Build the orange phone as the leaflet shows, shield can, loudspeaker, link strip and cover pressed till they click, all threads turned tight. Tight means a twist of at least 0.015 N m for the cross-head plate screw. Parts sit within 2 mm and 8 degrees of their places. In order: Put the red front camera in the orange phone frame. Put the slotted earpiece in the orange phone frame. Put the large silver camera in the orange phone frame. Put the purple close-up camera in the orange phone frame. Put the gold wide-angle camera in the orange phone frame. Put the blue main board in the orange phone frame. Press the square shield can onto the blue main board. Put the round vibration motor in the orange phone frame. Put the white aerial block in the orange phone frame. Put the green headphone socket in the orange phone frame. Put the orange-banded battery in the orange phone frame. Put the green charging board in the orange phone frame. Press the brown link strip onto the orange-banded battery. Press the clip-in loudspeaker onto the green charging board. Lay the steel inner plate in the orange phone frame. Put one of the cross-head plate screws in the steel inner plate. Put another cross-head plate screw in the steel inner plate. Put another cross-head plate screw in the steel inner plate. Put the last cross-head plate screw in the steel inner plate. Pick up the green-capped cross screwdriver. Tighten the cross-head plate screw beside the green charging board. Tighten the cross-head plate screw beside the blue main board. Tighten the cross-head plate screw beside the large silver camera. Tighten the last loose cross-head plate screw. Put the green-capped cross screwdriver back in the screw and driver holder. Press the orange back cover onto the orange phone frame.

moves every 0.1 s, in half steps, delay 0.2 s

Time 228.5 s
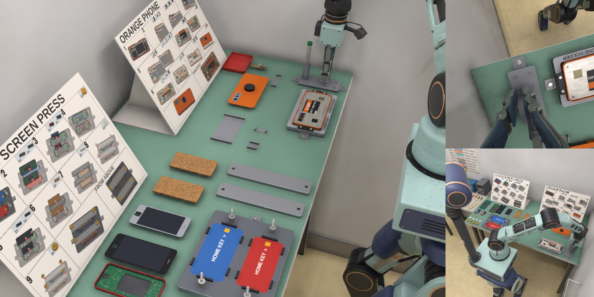C539 R582721608498600500465500406012e616598545

R500500500500500500507
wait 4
R500502500
R500504500
hold
hold
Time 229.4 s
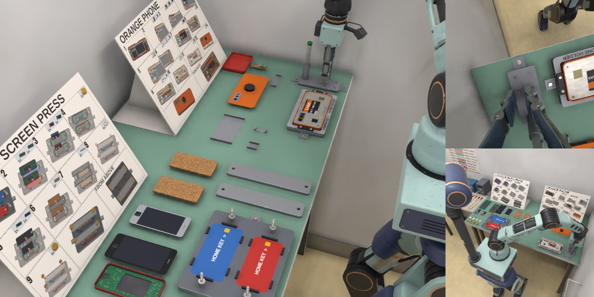C539 R582722608498600500465500406019e616598546

R500500500
R500498500
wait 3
R500500500500500500481
hold
hold
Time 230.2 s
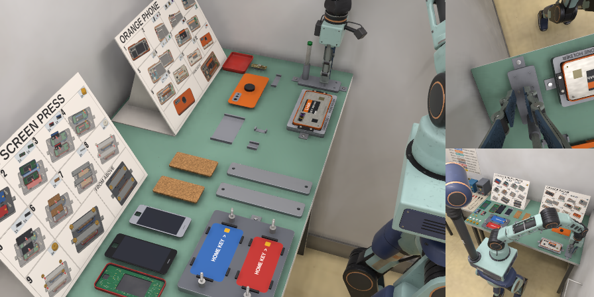C539 R582721608498600500465500406019e616598545

hold
hold
hold
hold
